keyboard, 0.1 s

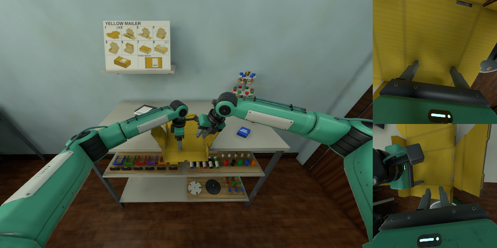R 70 388 458, -36 90 24, 93 31 20, 22. L -36 485 515, 0 100 0, 4 0 -100, 84. Base. Head 0 35. Camera 1300, 0 57 82, 100 0 0

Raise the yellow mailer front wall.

R> d3 w15 k1 q6 l3 z5 L> d1 r14 s1
